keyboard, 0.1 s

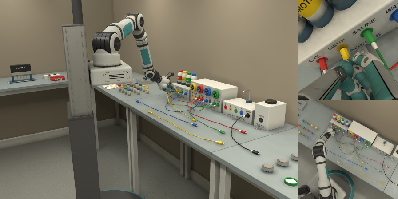R 164 524 2089, 69 62 37, -53 78 -33, 20, tips 0 30 93, 9 2 146, -4 -9 130, 7 -12 112, -10 3 147. Base. Camera 578, -1 27 96, 100 3 0

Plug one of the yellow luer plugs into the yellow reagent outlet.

> d1 w1 i1 l1 z11
